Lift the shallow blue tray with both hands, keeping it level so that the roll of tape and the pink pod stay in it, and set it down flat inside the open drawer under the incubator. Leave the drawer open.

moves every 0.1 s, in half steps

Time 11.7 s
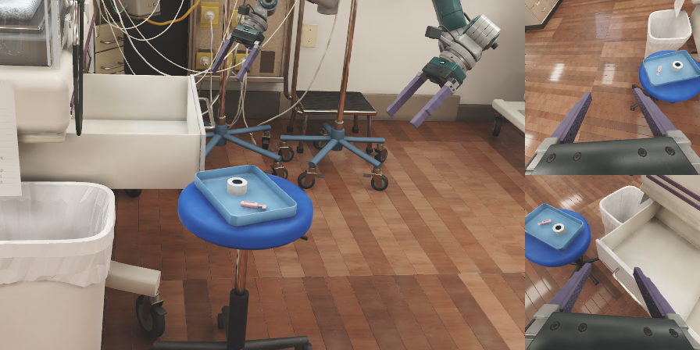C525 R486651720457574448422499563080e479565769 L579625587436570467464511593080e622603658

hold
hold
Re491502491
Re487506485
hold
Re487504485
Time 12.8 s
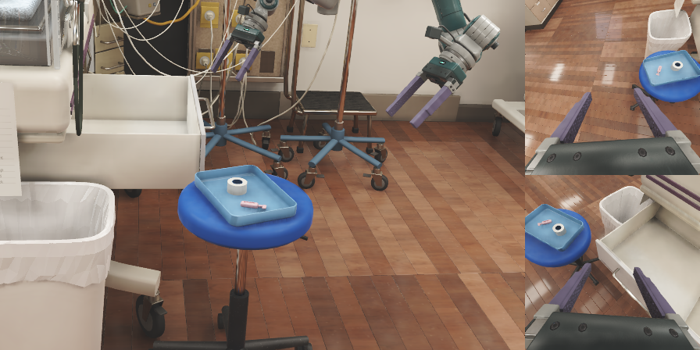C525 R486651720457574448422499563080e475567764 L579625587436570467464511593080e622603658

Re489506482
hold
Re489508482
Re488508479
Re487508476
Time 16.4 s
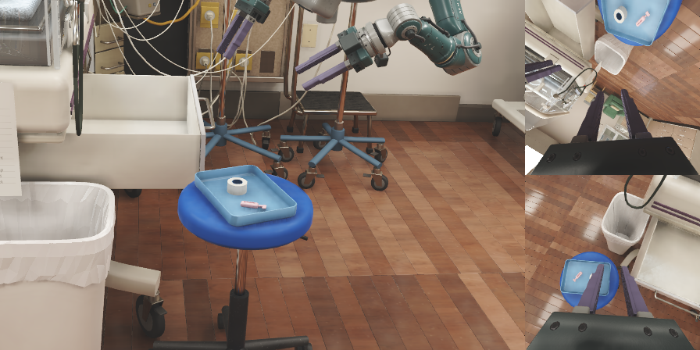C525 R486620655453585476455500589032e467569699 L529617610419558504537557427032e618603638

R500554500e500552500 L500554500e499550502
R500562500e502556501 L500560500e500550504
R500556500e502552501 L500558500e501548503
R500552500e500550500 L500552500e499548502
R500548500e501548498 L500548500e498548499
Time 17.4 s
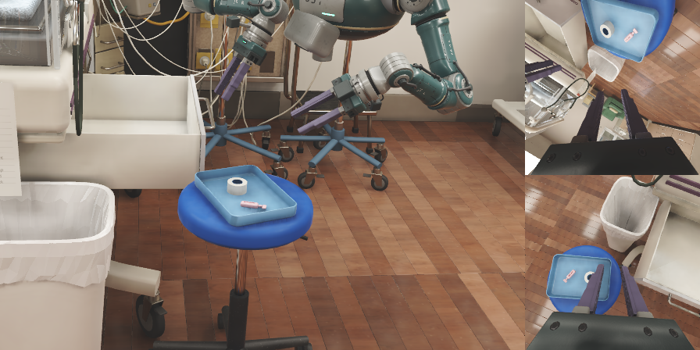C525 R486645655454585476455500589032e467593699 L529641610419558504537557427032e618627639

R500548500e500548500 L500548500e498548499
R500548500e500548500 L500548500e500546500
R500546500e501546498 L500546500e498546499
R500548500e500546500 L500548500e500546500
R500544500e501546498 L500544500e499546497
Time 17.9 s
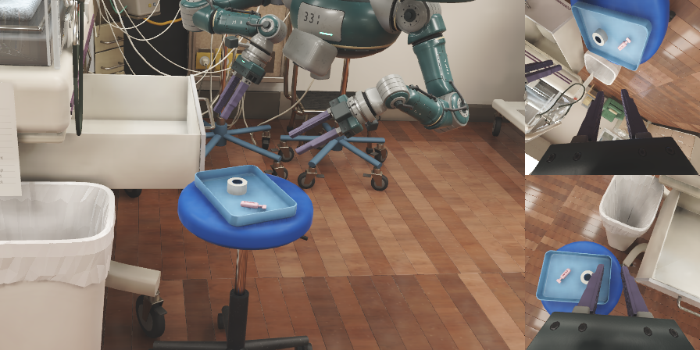C525 R486657655454585476455500589032e467605699 L528653610418558504537557427032e618638639

R500544500e500548500 L500546500e499546497
R500546500e500548500 L500546500e499548497
R500550500e500548500 L500550500e500548500
R499550502e500548500 L500548500e500548500
R500548500e500548500 L500548500e500548500
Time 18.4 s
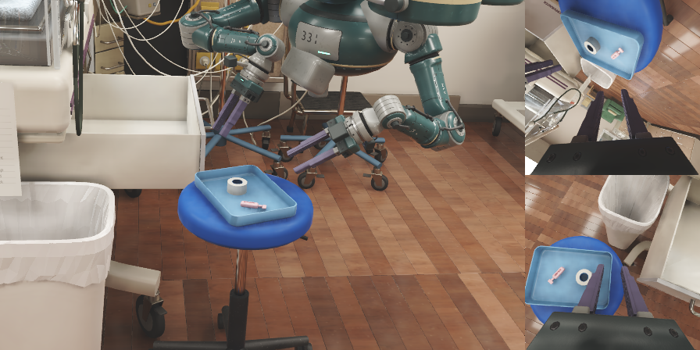C525 R486668655453585476455500589032e467616699 L528665610419558504537557427032e618650639

R500548500e501548498 L500548500e498548499
R500546500e501548498 L500546500e498548499
R500546500e501548498 L500546500e498548499
R500546500e500548500 L500546500e500548500
R500544500e501546498 L500544500e499546497
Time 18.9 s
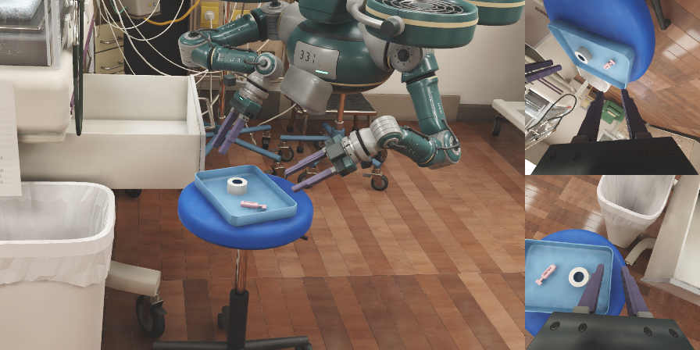C525 R486680655454585476455500589032e467628699 L528676610419558504537557427032e618662639

R500536500e499542497 L500536500e498544495
R500528500e499532497 L500528500e498534495
R500516500e501520498 L500516500e499520497
hold
hold
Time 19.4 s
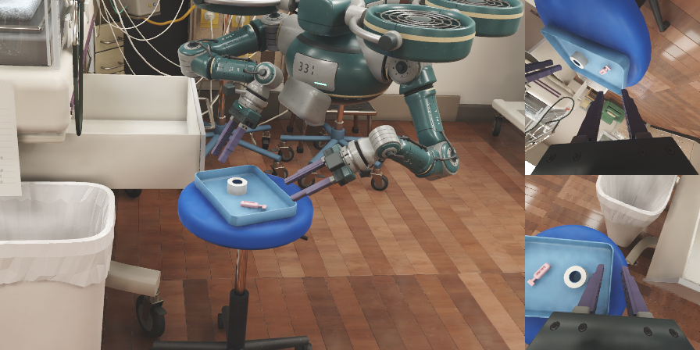C525 R486684655453585476455500589032e467635699 L528681610419558504537557427032e618669638

hold
hold
R500516500e501496498 L500516500
R501530498e499494497 L501530498
R498544499e502496496 L502546501
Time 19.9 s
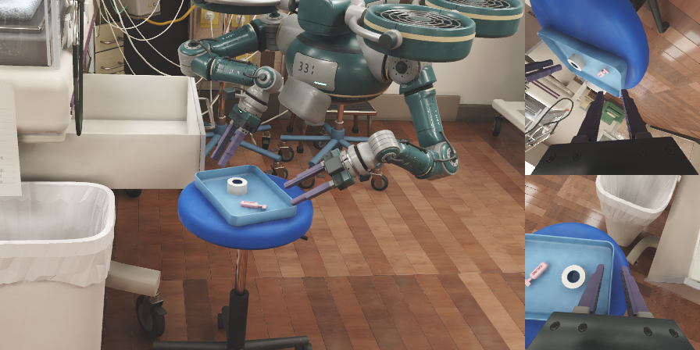C525 R486688655453585476455500589032e467634699 L528684610418558504537558427032e618669639

R500548500500500500480e502500496 L502550501500500500488
R500544500e504504497 L500546500
R500534500 L500534500
R500518500 L500518500
hold
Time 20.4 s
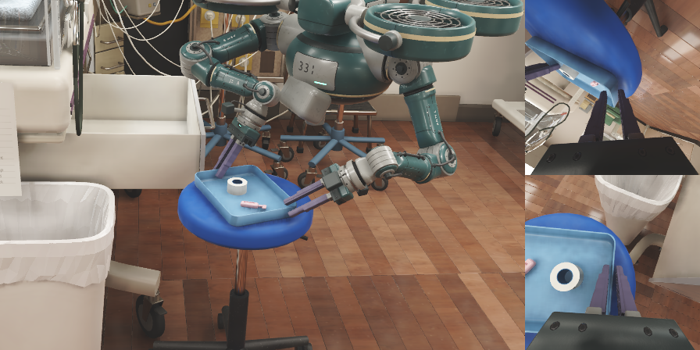C525 R486696655453585476455500589012e467635698 L529693610418558505537558427020e618671643

hold
R500500500500500500488 L500500500500500500496
hold
hold
hold
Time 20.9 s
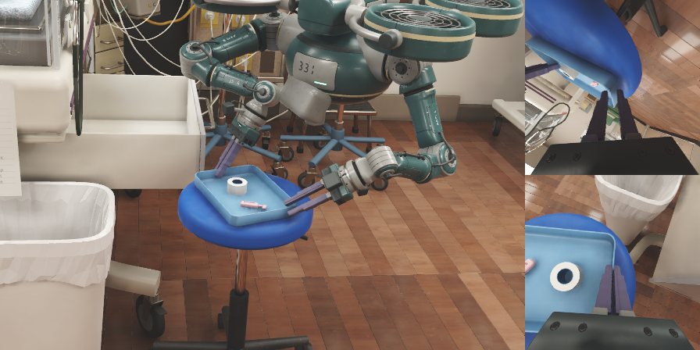C525 R486696655453585476455500589003e467635698 L529693610418558505537558427016e618671643

L500500500501500498491
hold
L500500500500500500500
hold
L500500500500500500497
hold
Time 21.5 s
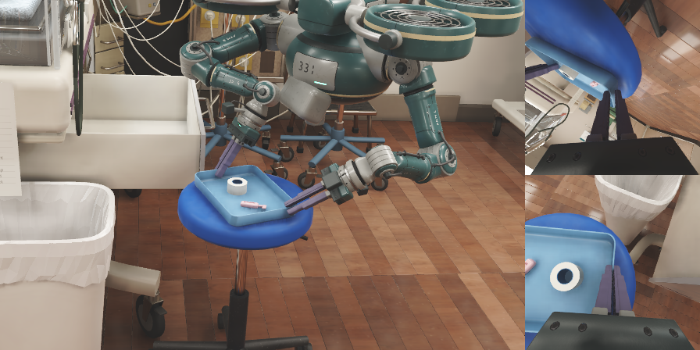C525 R486696655453585476455500589003e467636698 L529693610419558504537557427008e618671643

hold
hold
Le517486483
Le532470469
Le539458459
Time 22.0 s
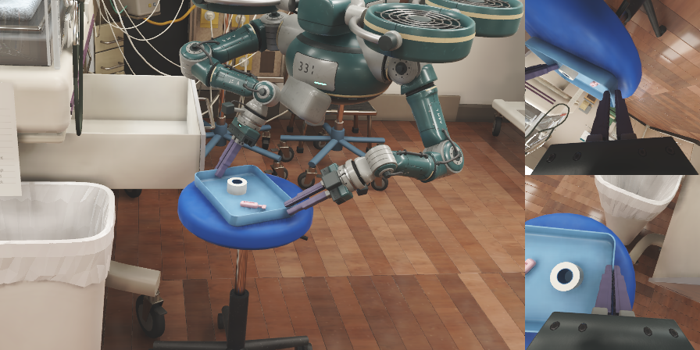C525 R486696655453585476455500589003e467636698 L529693610419558504537557427008e621668640

L500500500e537452458
Le531450457
Le525450461
Le520452463
Le514452465
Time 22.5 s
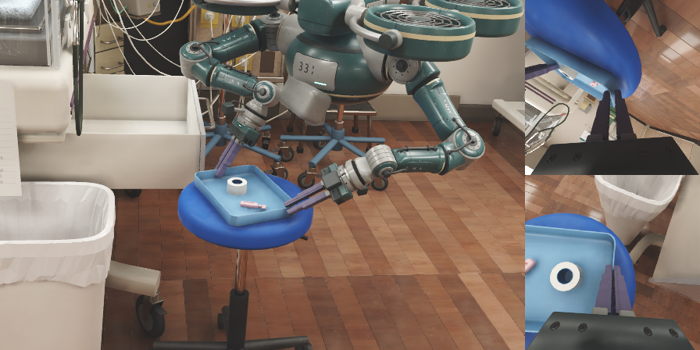C525 R486696655453585476455500589003e467636698 L528693610419558504537557427008e628657630

Le511454467
Le506456472
Le503460475
Le500462476
Le499464478
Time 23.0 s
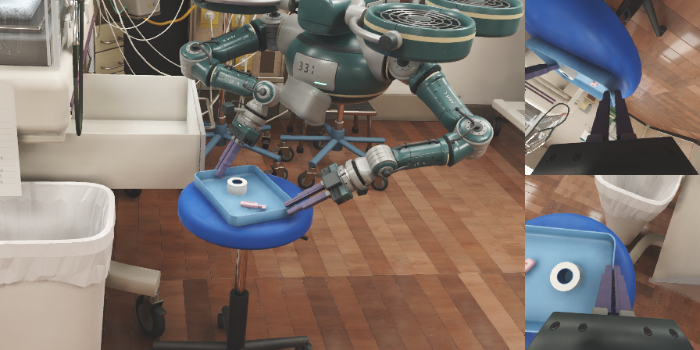C525 R486696655453585477455500589003e467636698 L529693610419558504537557427008e629646623

Le499466479
Le495470482
Le494472484
L499498502e495476487
R497486501 L499486502e499474488
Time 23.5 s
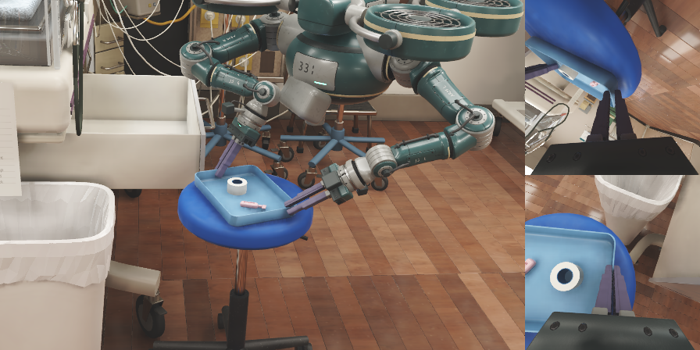C525 R486696655453585477455500589003e468636698 L529693610419558504537557427008e628639619

R495470502 L496470503
R480448510 L481448509
R464438521500502500500e471444533 L460436519502502501500
R441432537499504502500e465432556 L435430531501504503500
R425434547501506503500e462438582 L418432539501506503500
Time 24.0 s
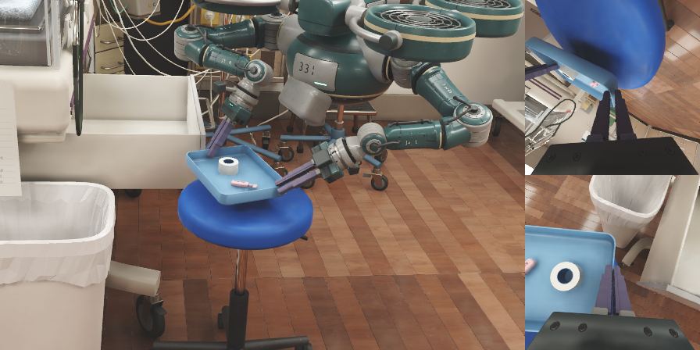C525 R478683660453585477456500590003e463626704 L520680614419559505536557426008e625636616

R418438552502506501500 L408434546501506503500
R417444554502506501500 L408440545502506501500
R417454560500506500500 L407450552502506501500
R417468569499508502500 L406466560502508501500
R418484577499508502500 L404482568501508503500
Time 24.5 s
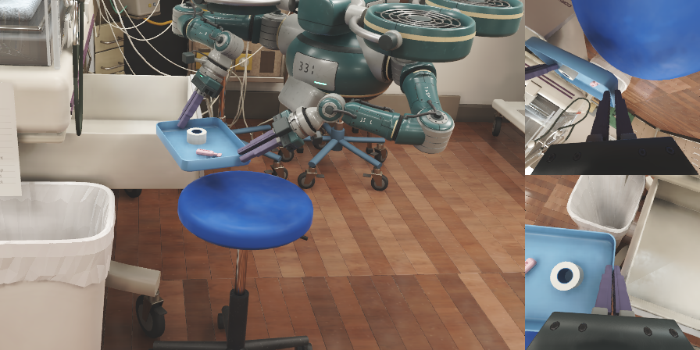C525 R458671675453586479461501592003e458618732 L498668626420559510533557424008e603639611

R420494582501510503500 L407492571501508503500
R426500589502510501500 L413498578501510503500
R431500596502510501500 L416498585501510503500
R437500603502510501500 L420500591502510501500
R442500605501510503500 L426498593502510501500e412504538
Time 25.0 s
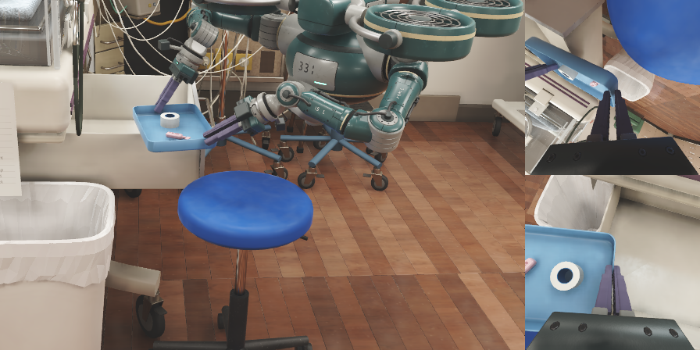C525 R441671697451586483468500595003e468620760 L477668646421559516527557422008e577643616

R450500607499512502500 L434498595502510501500e419500542
R458500609499512502500 L441498598501512503500e425500547
R465500614502512501500 L446500601501512503500e432500552
R470500616502512501500 L452500603502512501500e436500556
R476500617502512501500 L457498606502510501500e441500561
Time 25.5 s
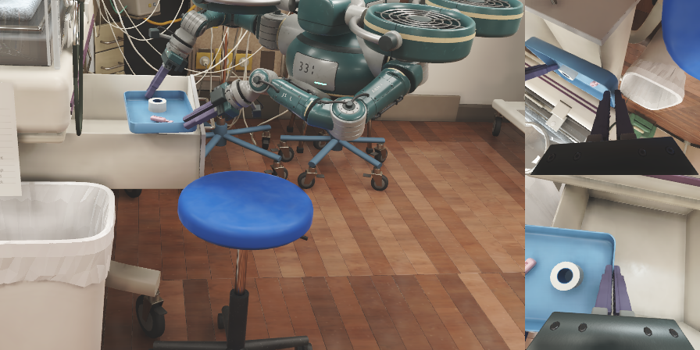C525 R432671724450585487477501597003e488621779 L463668670423559523520556420008e559642628

R483500618502512501500 L465498607502510501500e449500562
R490500612502510501500 L472498602504510502500e457498559
R493500605502510501500 L476500595504510502500e462496557
R495500582502508501500 L481500575502508501500
R496500560500506500500 L485498555501506503500e479492535
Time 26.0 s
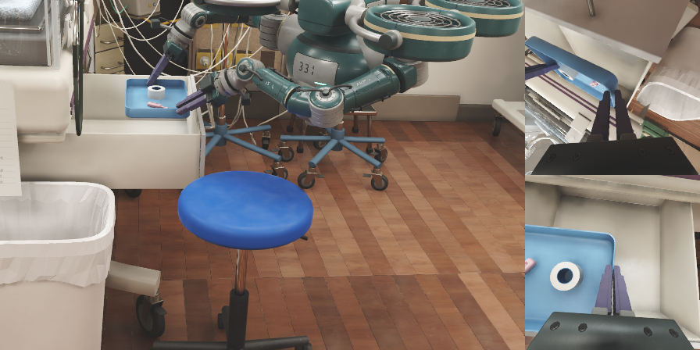C525 R430671749449585492484500599003e505622785 L457668692424559528514557419008e547641643

R498500532500504500500 L493498530e488490516
L497498512502502501500
hold
R498500499
hold
